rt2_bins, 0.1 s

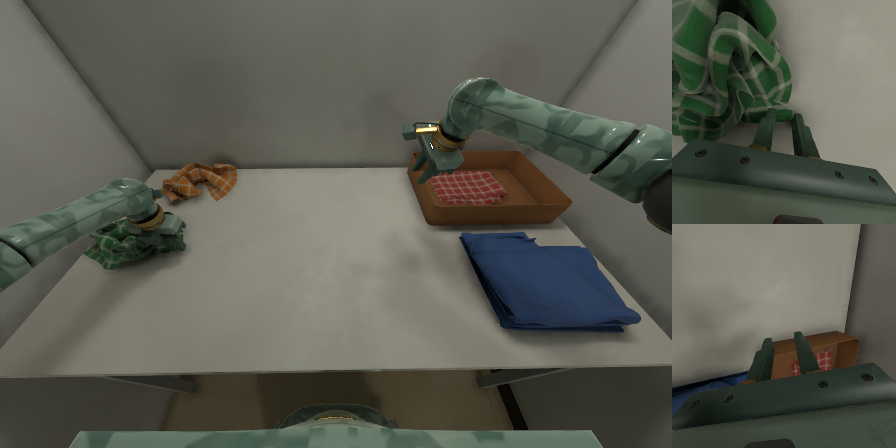R 634 -218 201, 32 11 -94, 92 20 34, 29. L 539 471 14, 7 6 -100, 1 -100 -6, 24. Base. Head 0 49. Camera 151 0 552, 66 0 -75, 0 -100 0

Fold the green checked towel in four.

0 128 128 128 128 128 128 187 128 129 128 128 127 128 209 128 128 128 128 128
